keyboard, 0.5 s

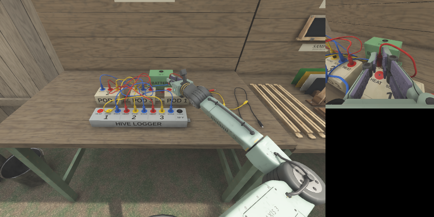R 43 373 679, -41 18 89, 91 0 42, 11. Base. Head 0 40. Camera 502, 0 64 77, 100 0 0

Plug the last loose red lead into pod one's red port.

> f26 s1 l1 x11
